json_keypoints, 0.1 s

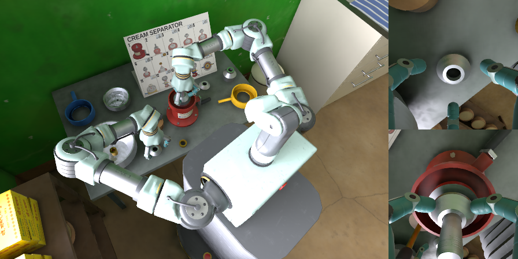R 475 -92 141, 4 0 -100, -100 0 -4, 49, tips 0 -33 136, 27 16 134, -28 16 134. L 401 129 45, 0 1 -100, -50 -87 0, 81, tips 0 48 147, 42 -24 146, -42 -24 147. Base. Camera -47 325 1055, 35 -33 -88, -65 -76 3
{"right": {"points": [470.7, -92.8, 261.0, 509.7, -92.2, 142.4, 440.7, -92.5, 139.8], "thumb": [0.0, -33.1, 135.9], "index": [27.4, 16.4, 133.7], "middle": [-28.1, 16.2, 134.1]}, "left": {"points": [401.3, 128.0, 164.9, 375.9, 85.1, 44.7, 426.4, 172.3, 45.1], "thumb": [0.0, 48.2, 146.6], "index": [42.2, -24.4, 146.4], "middle": [-41.8, -24.1, 146.6]}, "base": [0.0, 0.0, 0.000]}

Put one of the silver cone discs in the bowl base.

{"right": {"points": [470.6, -93.1, 255.0, 502.1, -92.4, 136.1, 448.1, -92.5, 134.1], "thumb": [0.0, -24.5, 132.1], "index": [19.2, 10.7, 129.7], "middle": [-19.3, 9.3, 129.4]}, "left": {"points": [401.1, 127.9, 165.0, 375.8, 85.1, 44.7, 426.3, 172.4, 45.3], "thumb": [0.0, 48.3, 146.6], "index": [42.2, -23.8, 146.9], "middle": [-41.8, -24.0, 146.7]}, "base": [0.0, -0.1, 0.000]}
